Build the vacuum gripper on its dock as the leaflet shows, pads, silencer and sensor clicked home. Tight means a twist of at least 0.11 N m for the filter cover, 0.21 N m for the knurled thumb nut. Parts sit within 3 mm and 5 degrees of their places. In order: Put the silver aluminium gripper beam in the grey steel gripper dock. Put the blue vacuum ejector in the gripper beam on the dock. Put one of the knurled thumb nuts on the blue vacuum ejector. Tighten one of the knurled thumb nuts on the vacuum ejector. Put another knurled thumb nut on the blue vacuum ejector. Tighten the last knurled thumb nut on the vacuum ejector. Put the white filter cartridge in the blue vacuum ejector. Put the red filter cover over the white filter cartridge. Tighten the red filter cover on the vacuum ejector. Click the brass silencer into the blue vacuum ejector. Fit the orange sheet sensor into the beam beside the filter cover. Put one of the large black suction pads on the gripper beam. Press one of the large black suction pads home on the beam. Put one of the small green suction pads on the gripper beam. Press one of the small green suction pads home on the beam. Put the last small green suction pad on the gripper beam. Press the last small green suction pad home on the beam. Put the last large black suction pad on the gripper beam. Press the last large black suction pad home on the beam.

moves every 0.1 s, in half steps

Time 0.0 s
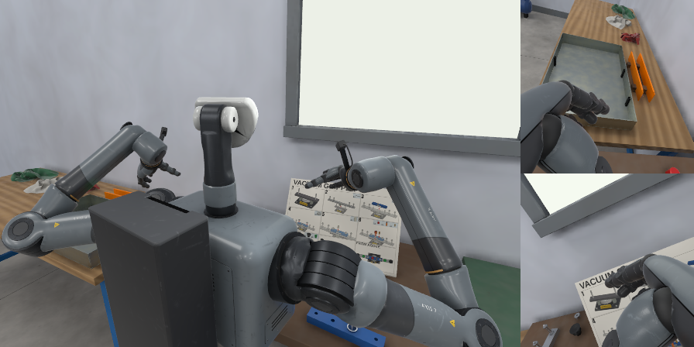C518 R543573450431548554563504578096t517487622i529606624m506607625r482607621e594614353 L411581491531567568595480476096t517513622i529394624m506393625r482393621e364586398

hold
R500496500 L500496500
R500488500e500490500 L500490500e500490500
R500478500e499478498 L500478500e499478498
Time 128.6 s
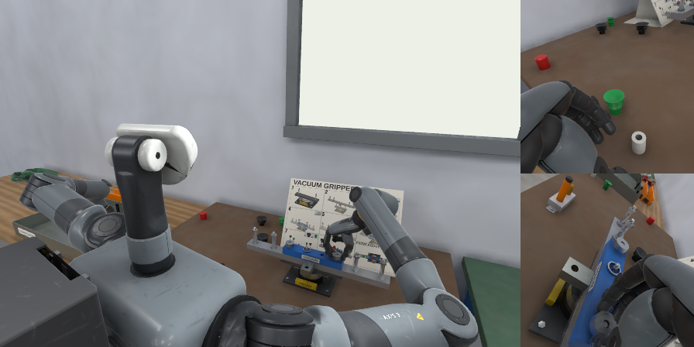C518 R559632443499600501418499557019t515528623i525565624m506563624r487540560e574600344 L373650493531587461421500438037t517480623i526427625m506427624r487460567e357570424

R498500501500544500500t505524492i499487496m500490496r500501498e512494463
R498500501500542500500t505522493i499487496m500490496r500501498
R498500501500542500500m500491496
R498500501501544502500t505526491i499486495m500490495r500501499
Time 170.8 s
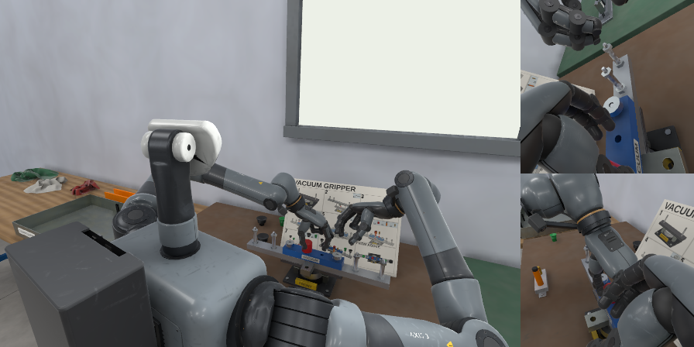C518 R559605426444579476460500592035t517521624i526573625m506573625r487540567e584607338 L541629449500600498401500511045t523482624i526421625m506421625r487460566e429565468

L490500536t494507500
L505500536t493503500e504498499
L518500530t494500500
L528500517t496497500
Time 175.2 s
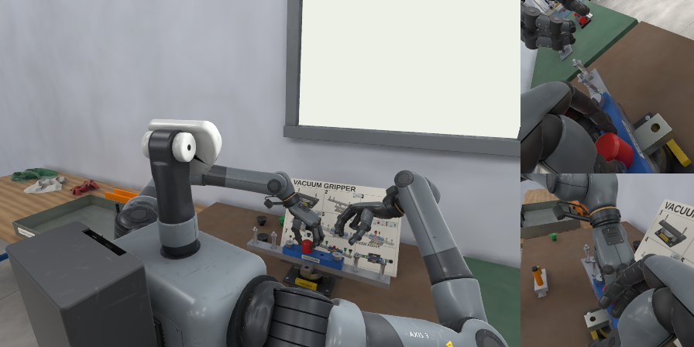C518 R559605426444579476460500592035t517521624i526573625m506573625r487540567e584607338 L536630453502600497415504553025t517473623i526431625m506432625r487460559e427572470

L500500500500544500500r500499498e530516501
L498500501500542500500
L498500501502544499500
L498500501502544499500m500518493r500499499
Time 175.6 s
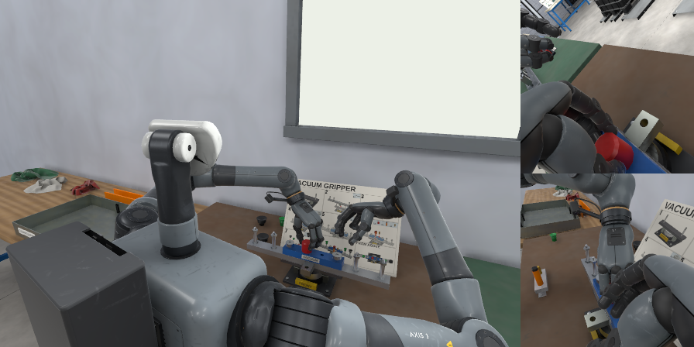C518 R559605426444579476460500592035t517521624i526573625m506573625r487540567e584607338 L536630453502600497437504577025t517473623i526431625m506432625r487459558e433576470

L498500501500544500500
L498500501500542500500
L498500499502542499500
L498500499502544499500
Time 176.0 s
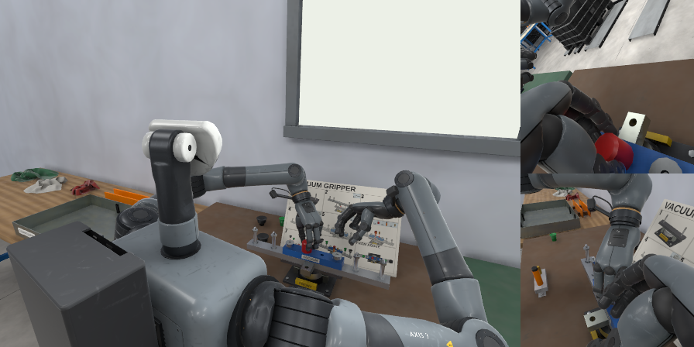C518 R559605426444579476460500592035t517521624i526573625m506573625r487540567e584607338 L536630453502600497461504592025t516473623i526431625m506432625r487458557e442580469

L498500499502544499500e543502489
L498500501502542499500
L498500501502542499500
L498500499500542500500
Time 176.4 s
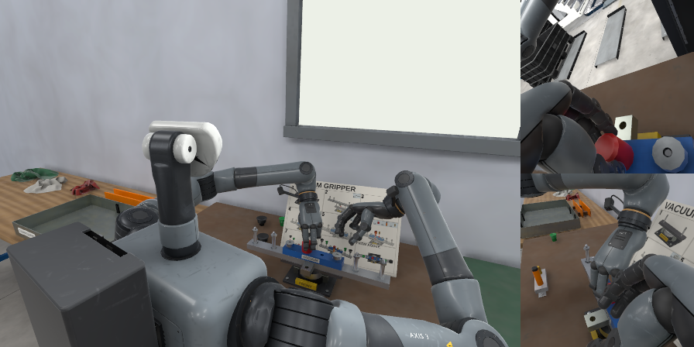C518 R559605426444579476460500592035t517521624i526573625m506573625r487540567e584607338 L536630454502600496496504600025t517474623i525432625m506433625r487458557e451581467

L498500499500544500500
L498500499502542499500
L496500499502532499500e528494487
L496500499502522499500
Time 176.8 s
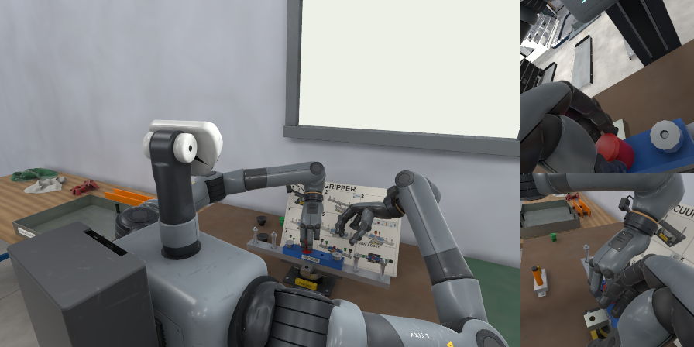C518 R559605426444579476460500592035t517521624i526573625m506573625r487540567e584607338 L537630453502600496523503597025t518474623i525432625m506433625r487458557e459582463

L498498501500500500500
hold
hold
hold
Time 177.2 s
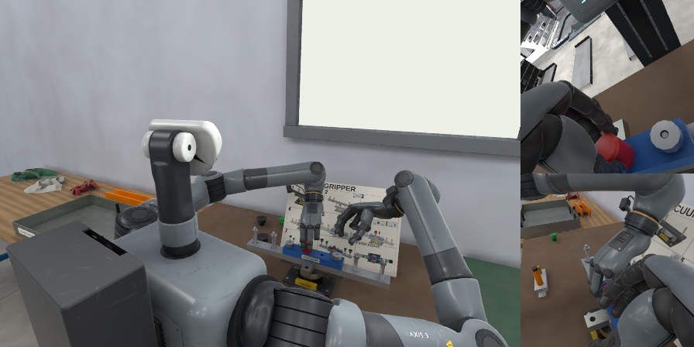C518 R559605426444579476460500592035t517521624i526573625m506573625r487540567e584607338 L537630454502600496522504598025t517474623i525432625m506433625r487458557e459582463

hold
L498500501500502500500
L498498499500512500500
L498498499501522498500
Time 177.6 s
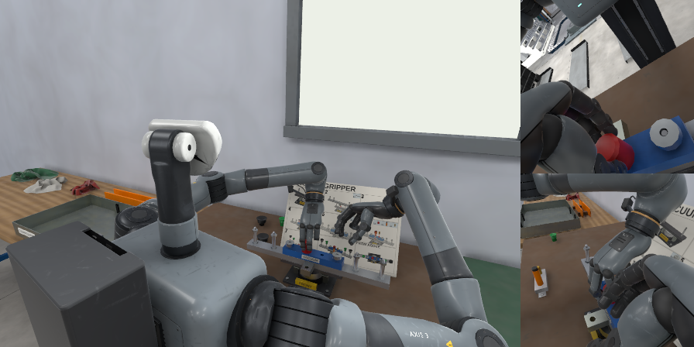C518 R559605426444579476460500592035t517521624i526573625m506573625r487540567e584607338 L537630453502600496527504596025t518475623i525432625m506434625r487458557e460582463

L498498499501530498500
L496498499502532499500
L496498499502532499500
L496498499500530500500t498468488m500514493r500499499e521490485
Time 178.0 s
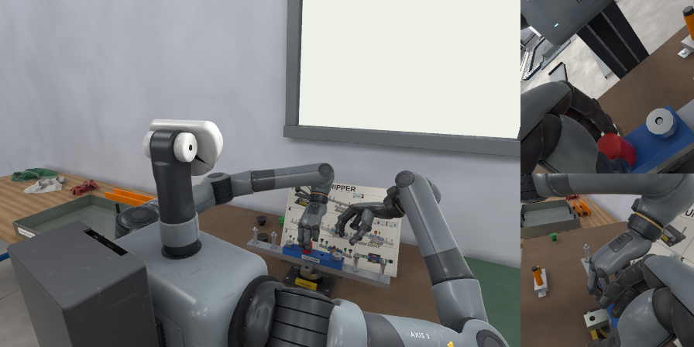C518 R559605426444579476460500592035t517521624i526573625m506573625r487540567e584607338 L537630453502600496546503589024t522475623i525432625m506435625r487458557e465582460

L494498502500518500500
Lt494468488
hold
L494498502500504500500
Lt492468487
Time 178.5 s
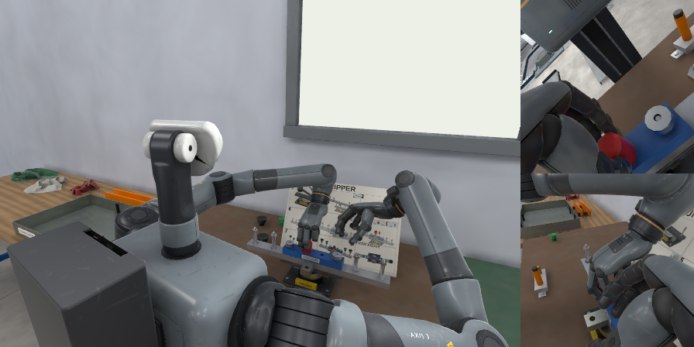C518 R559605426444579476460500592035t517521624i526573625m506573625r487540567e584607338 L537630453502600495552503586024t523474623i525432625m506436624r486457556e466581459

hold
L498498501500500500500
Lt491468487
hold
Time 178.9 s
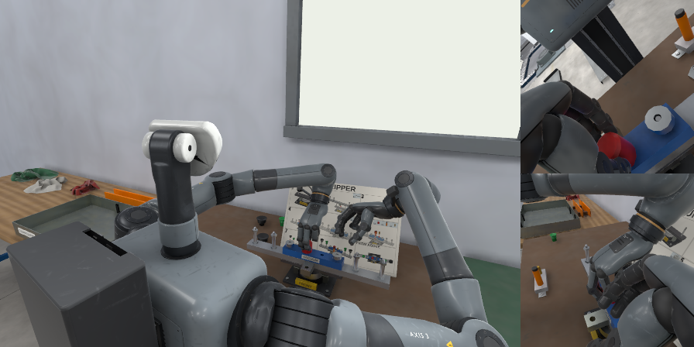C518 R559605426444579476460500592035t517521624i526573625m506573625r487540567e584607338 L537630453502600495551503586024t522474623i525432625m506435625r486457556e466581459

hold
L498500501500500500500t491468487i499519494
hold
hold
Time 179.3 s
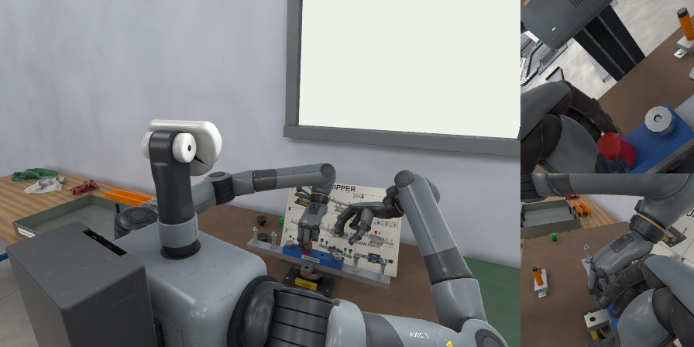C518 R559605426444579476460500592035t517521624i526573625m506573625r487540567e584607338 L537630453502600495549503587024t520474623i525431625m506435625r486457556e466581459

Lt491469488i499519494
L500500500500500500500
hold
hold
